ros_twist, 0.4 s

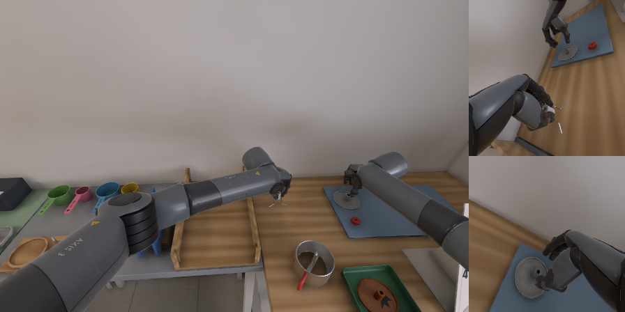R 765 -362 81, 4 0 -100, 100 -8 4, 46, tips 16 16 124, 26 78 125, 6 78 125, -13 41 67. L 696 -92 86, 3 -2 -100, -74 68 -3, 8, tips 17 -33 123, 24 -57 124, 6 -58 124, -14 -43 57. Base. Camera 138 9 648, 81 8 -59, 10 -99 0

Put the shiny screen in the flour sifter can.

right_twist: {linear: {x: 0.000, y: 0.000, z: -0.014}, angular: {x: 0.00, y: 0.00, z: 0.00}}
right_gripper: {position: 0.045}
right_thumb: {thumb_x: 0.000, thumb_y: 0.005, thumb_z: 0.000}
right_index: {index_x: -0.001, index_y: -0.004, index_z: 0.000}
right_middle: {middle_x: 0.000, middle_y: -0.005, middle_z: 0.000}
right_ring: {ring_x: 0.000, ring_y: 0.000, ring_z: 0.000}
left_twist: {linear: {x: 0.000, y: 0.000, z: 0.000}, angular: {x: 0.00, y: 0.00, z: 0.00}}
left_gripper: {position: 0.000}
left_thumb: {thumb_x: 0.000, thumb_y: 0.000, thumb_z: 0.000}
left_index: {index_x: 0.000, index_y: 0.000, index_z: 0.000}
left_middle: {middle_x: 0.000, middle_y: 0.000, middle_z: 0.000}
left_ring: {ring_x: 0.000, ring_y: 0.000, ring_z: 0.000}
cmd_vel: {linear: {x: 0.000, y: 0.000}, angular: {z: 0.000}}
